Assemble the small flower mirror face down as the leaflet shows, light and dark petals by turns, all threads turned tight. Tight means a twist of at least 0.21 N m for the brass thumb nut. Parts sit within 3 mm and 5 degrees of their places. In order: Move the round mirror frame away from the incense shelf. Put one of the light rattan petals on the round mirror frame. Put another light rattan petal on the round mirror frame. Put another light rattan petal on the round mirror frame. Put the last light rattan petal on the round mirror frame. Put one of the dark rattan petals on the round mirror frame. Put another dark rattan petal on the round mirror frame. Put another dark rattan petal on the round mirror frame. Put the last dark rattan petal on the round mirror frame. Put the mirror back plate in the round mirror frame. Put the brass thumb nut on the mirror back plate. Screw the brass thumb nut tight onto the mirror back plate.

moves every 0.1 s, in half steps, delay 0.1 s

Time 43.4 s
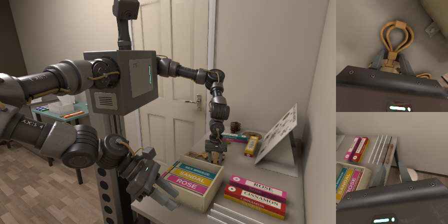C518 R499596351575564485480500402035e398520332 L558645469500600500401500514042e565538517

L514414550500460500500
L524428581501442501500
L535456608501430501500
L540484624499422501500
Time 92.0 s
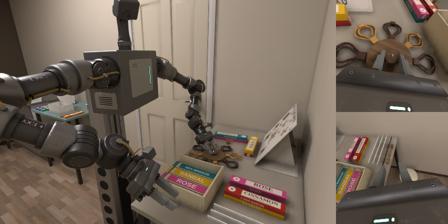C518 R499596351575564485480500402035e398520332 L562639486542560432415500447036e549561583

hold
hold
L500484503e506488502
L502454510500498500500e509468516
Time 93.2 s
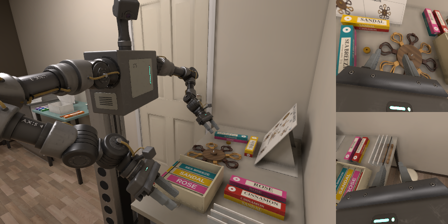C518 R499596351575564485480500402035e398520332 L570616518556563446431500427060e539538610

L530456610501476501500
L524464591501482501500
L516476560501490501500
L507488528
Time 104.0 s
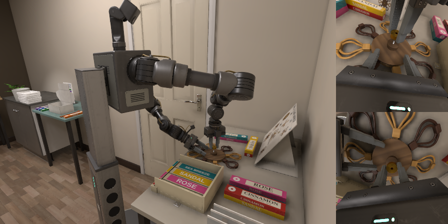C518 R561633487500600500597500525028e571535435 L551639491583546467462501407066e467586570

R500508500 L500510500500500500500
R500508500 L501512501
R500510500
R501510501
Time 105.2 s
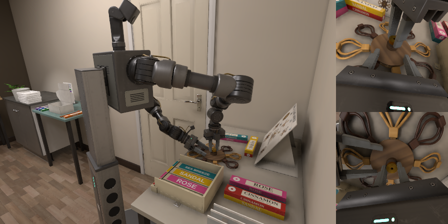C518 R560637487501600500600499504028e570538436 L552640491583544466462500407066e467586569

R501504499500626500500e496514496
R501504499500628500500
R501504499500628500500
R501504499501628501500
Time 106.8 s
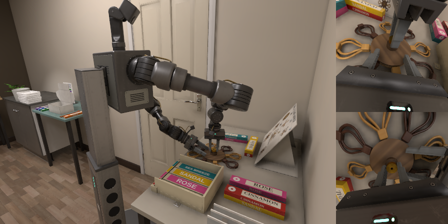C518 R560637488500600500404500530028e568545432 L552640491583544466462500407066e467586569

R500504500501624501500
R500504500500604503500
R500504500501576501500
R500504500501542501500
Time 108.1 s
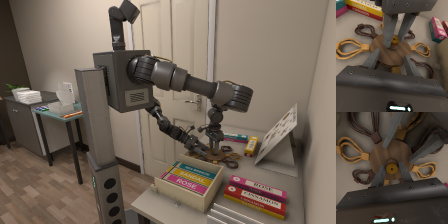C518 R560637488500600501464499593038e568546432 L552640491583544466462500407066e467586569

R501496499497394500500e508482509
R501500501500380500500
R501500501500378500500
R500500500500378500500e505484507
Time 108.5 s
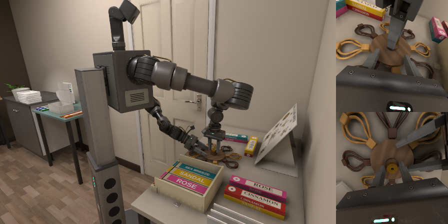C518 R560637487500600500416500555038e569543433 L552640491583544466462500407066e467586569

R501500501500376500500
R501502501500376500500
R501502501500378500500
R500500500500378500500e506482508
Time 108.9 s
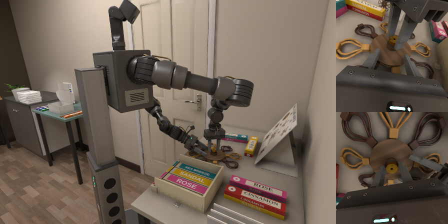C518 R560637487500600500403500474038e570541434 L552640491583544466462500407066e467586569

R500500500500376500500
R501500499500376500500
R501502499500378500500
R503500500500378500500e505480510
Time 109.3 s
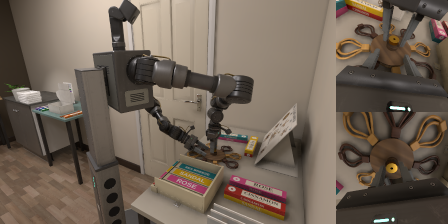C518 R560637488500600500456500410038e570538436 L552640491583544466462500407066e467586569

R501500501500376500500
R501500501500376500500
R500502500500376500500
R501500499500376500500e505480510
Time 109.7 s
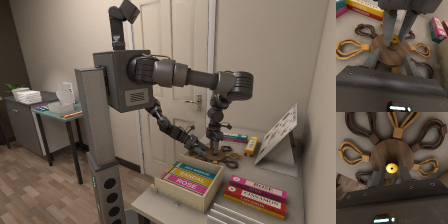C518 R560637488500600500537500407038e571534438 L552640491583544466462500407066e467586569

R501500499500378500500
R501502501500378500500
R501502501501378501500
R503502500500378500500e503480511
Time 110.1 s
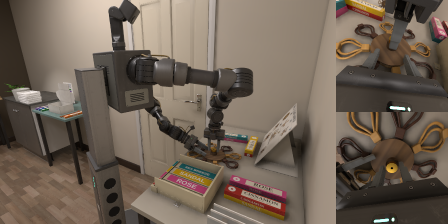C518 R560637488500600500594500467038e572531440 L552640491583544466462500407066e467586569

R503500500500378500500
R500500500500378500500e502490507
R500500500500392500500
R500500500500420500500
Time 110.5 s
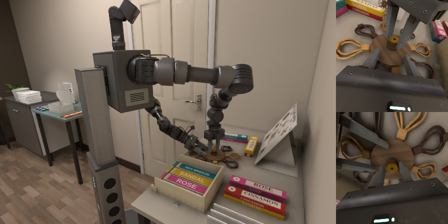C518 R560637488500600500588500548038e572528442 L552640491583544466462500407066e467586569

R503500500500452500480
hold
hold
hold
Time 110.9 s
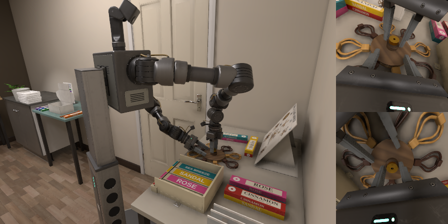C518 R560637487500600500562500578030e573527442 L552640491583544466462500407066e467586569

hold
hold
R500502500500524500500
R500504500500568500500
R500506500501606501500
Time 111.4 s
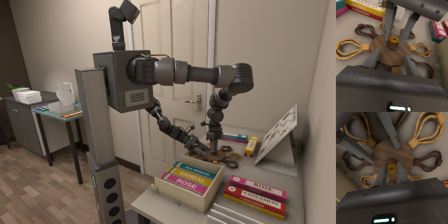C518 R560637488500600500566500575028e573528442 L552640491583544466462500407066e467586569

R500506500501622501500
R500506500500622500500
R500506500500622500500
R500506500501622501500
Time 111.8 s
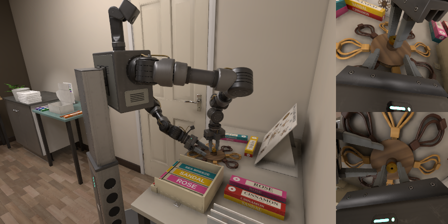C518 R560637487500600500600500508028e572531439 L552640491583544466462500407066e467586569

R500506500501622501500
R500506500500622500500e497516492
R500506500500624503500
R500506500500622503500
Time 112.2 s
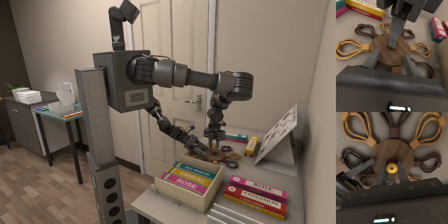C518 R560637488501600500573500432028e571535437 L552640491583544466462500407066e467586569

R500506500501622501500
R501506499500622500500
R501506499500624500500e495514493
R501506499501622501500
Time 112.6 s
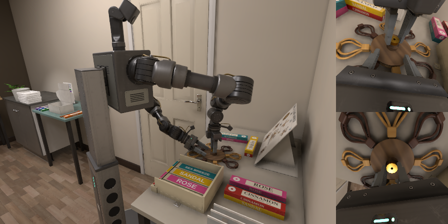C518 R560637488500600500498500400028e570539435 L552640491583544466462500407066e467586569

R501506499501622501500
R501506499501622501500
R501506499500624500500e496516496
R501506499499622501500
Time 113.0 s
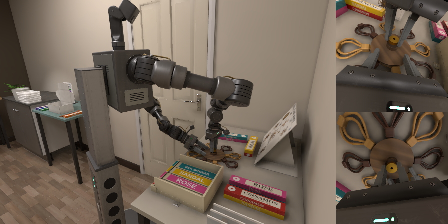C518 R560637488500600500425500434028e569542434 L552640491583544466462500407066e467586569

R501506499499622501500
R501506499500622500500
R501506499501622501500e496512496 L500512503
R501506499501624501500e501496501
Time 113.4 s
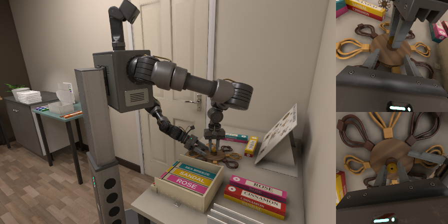C518 R560637488500600500401500512028e568545433 L552640491583544466462500407066e467586569

R501506499499622501500
R501506499499610501500
R501506499501588501500
R501506499501558501500e497504497
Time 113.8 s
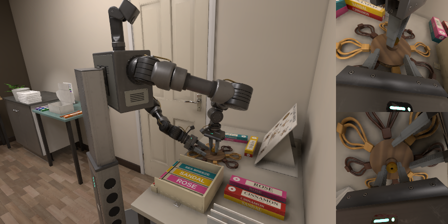C518 R560637488500600500441500580028e568545433 L551640491583544466462500407066e467586569

R500506500500528500500
hold
hold
hold
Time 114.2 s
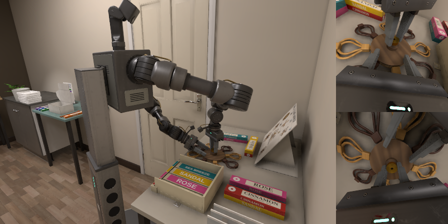C518 R560637488501600500463500593028e568545432 L551640491583544466462500407066e467586569

R500506500500500500510
hold
hold
hold
R501500499500474500500
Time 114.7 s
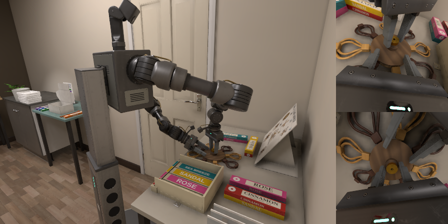C518 R560638488501600500464500593038e568545432 L552640491583544466462500407066e467586569

R501496499500430500500
R503496500500394500500
R501498501500380500500
R501500501500378500500e506484508
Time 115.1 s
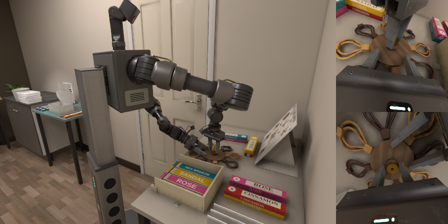C518 R560637487501600500430500571038e568544432 L552640491583544466462500407066e467586569

R500500500499376501500
R501500501500378500500
R501502501500376500500e506482508
R503502500500376500500
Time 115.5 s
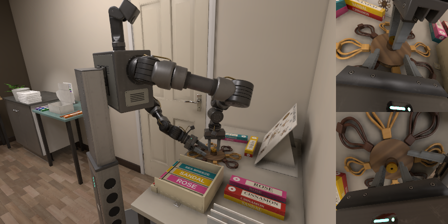C518 R560637488500600500400500495038e569541434 L552640491583544466462500407066e467586569

R501500501500376500500
R500500500500378500500
R500500500500378500500
R501502499500376500500e505482510
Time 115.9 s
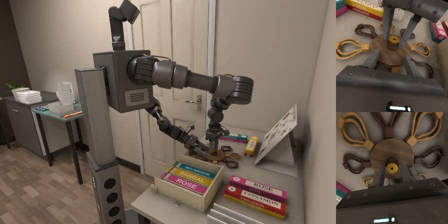C518 R560637488500600500438500422038e570538435 L552640491583544466462500407066e467586569

R503500500500376500500
R503500500500378500500
R501500501500378500500
R500502500500378500500e503484511
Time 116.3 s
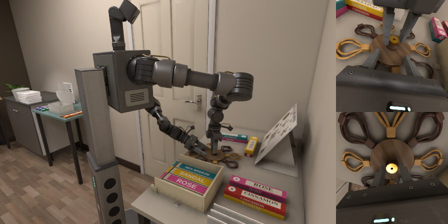C518 R560637488500600500517500402038e571535437 L552640491583544466462500407066e467586569

R500502500500376500500
R501500501500378500500
R500500500500376500500e505478510
R503500500501378501500
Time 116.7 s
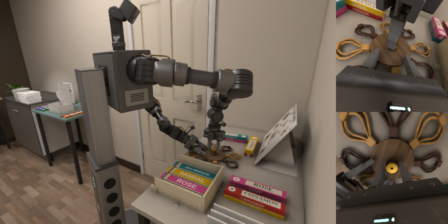C518 R560637487500600499585500448038e572532439 L552640491583544466462500407066e467586569

R501502499501378501500
R503502500500376500500
R500500500500376500500e500496506
R501500501500392500500
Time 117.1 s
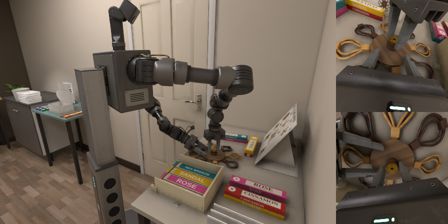C518 R560637487500600500596500529038e572529441 L552640491583544466462500407066e467586569

R501502499500422500500
R503502500500454500480
R501500501500480500500
R501500501
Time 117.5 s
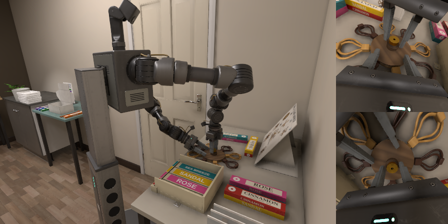C518 R560637487500600500564500577038e573528442 L552640491583544466462500407066e467586569

hold
hold
hold
R500502500500524500500
R500504500500568500500
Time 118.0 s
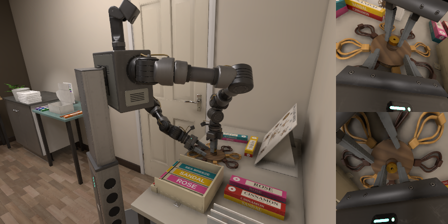C518 R560637488500600500563500577028e573528442 L552640491583544466462500407066e467586569

R500506500500606500500
R500506500500620500500
R500506500500624500500
R500506500500624500500e497518489
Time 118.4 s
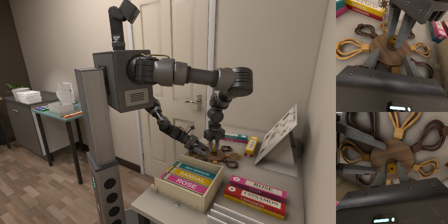C518 R560637488500600500598500519028e572531440 L551640491583544466462500407066e467586569

R500506500500622500500
R500506500500622500500
R500506500500624500500
R500506500500624500500e497516492
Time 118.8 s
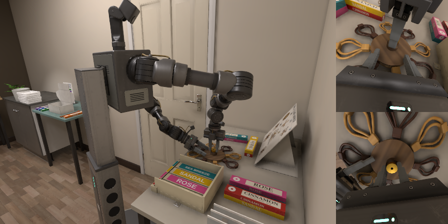C518 R560637488500600500580500440028e571534438 L552640491583544466462500407066e467586569

R500506500500624500500
R500506500500622500500
R500506500500622500500
R501506499500622500500
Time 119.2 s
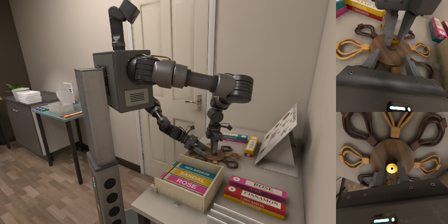C518 R560637488500600500509500400028e571537436 L552640491583544466462500407066e467586569

R501506499501622501500e495514493
R501506499501622501500
R501506499500624500500
R501506499500624500500
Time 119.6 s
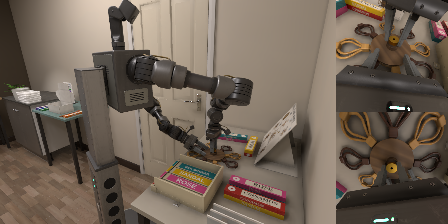C518 R560637488500600500432500427028e570540434 L551640491583544466462500407066e467586569

R501506499500624500500
R501506499500622500500e495514493
R501506499500624500500
R501506499500624500500
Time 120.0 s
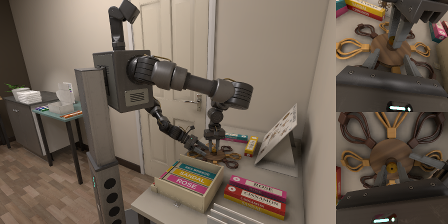C518 R560637488500600500400500501028e569544433 L551640491583544466462500407066e467586569

R500506500500624500500e499504499
R501506499500622500500e501496501
R501506499501610501500
R501506499500588500500
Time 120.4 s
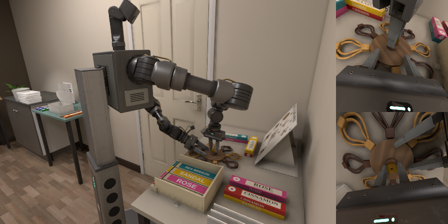C518 R560637488500600500434500575028e568544433 L551640491583544466462500407066e467586569

R501506499500556500500
R501506499500528500500
hold
hold
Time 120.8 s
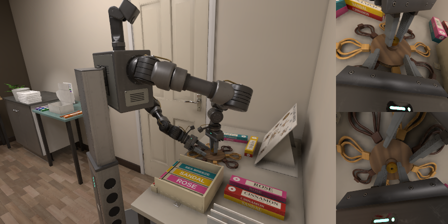C518 R560637488500600500463500593028e568546432 L551640491583544466462500407066e467586569

R500506500500500500510
hold
hold
R503502500
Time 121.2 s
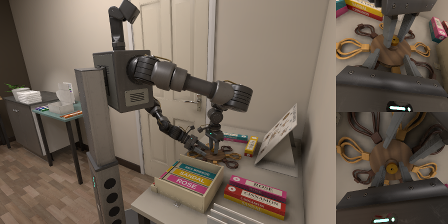C518 R560638487500600500463500593038e568546432 L552640491583544466462500407066e467586569

R503500500500492500500
R503498500500454500500
R500496500500410500500e506482502
R500496500500384500500
